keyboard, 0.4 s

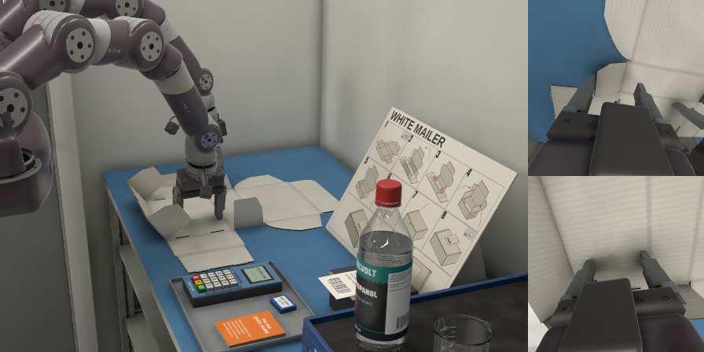R -151 696 1528, -10 97 23, 93 0 38, 84. L -127 659 1731, 16 99 0, 35 -6 -94, 72. Base. Camera 1494, 0 37 93, 100 1 0

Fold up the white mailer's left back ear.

R> s1 L> d20 r15 s54 k9 l3 x2 B 0 0 -0.1
